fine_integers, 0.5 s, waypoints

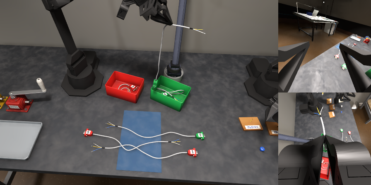R 174 -76 1220, 0 65 -76, 100 -7 -6, 2. L 410 283 1004, 63 -77 -13, -75 -64 15, 66. Camera 770 -136 1561, -65 -4 -76, -6 100 1
17409,-7622,122037,-18767,-17193,-6377,205,41049,28346,100354,18373,-7043,15027,6600

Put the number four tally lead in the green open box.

13451,-3785,121934,-18224,-17499,-6331,0,41022,28344,100360,18385,-7048,15014,6600
